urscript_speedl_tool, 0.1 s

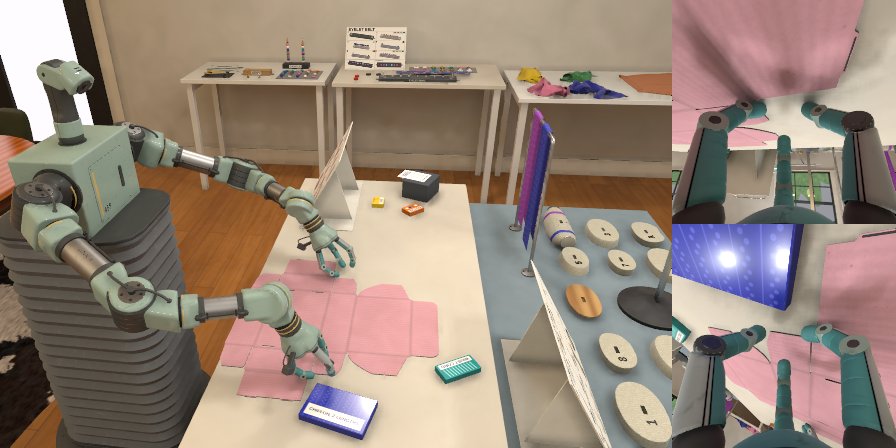R -55 916 951, 43 90 10, -67 24 71, 47, tips 0 -32 147, 27 15 146, -28 16 146. L 2 919 1384, 53 83 -20, -8 28 96, 47, tips 0 31 146, 27 -16 146, -28 -16 147. Base. Camera 942, -1 48 87, 100 2 0

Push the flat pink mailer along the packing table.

speedl(in_tool([0.073, 0.107, -0.062, 0.00, 0.00, 0.00]), a=5) # right
rq_move(168) # right
set_thumb([0.000, 0.000, 0.000]) # right
set_index([0.000, 0.000, 0.000]) # right
set_middle([0.000, 0.000, 0.000]) # right
speedl(in_tool([0.119, 0.029, -0.081, 0.00, 0.00, 0.00]), a=5) # left
rq_move(168) # left
set_thumb([0.000, 0.000, 0.000]) # left
set_index([0.000, 0.000, 0.000]) # left
set_middle([0.000, 0.000, 0.000]) # left
set_base([0.000, 0.000, 0.00])
